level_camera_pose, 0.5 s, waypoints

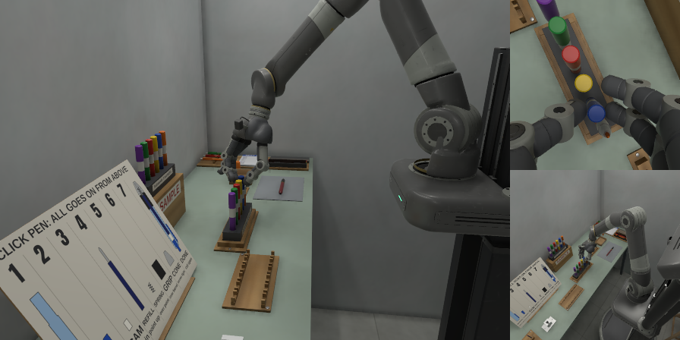R -39 376 1060, -27 92 -27, -81 -6 58, 18, tips 0 -21 176, 30 15 176, 0 20 179, -30 101 173. Base. Camera 522, 0 32 95, 100 1 0
R490594515473592473419494558018t500500500i500500500m500500500r500500500 B500500500

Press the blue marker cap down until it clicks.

R488587517476593471420498560032t500493500i500511502m500507499r500522486
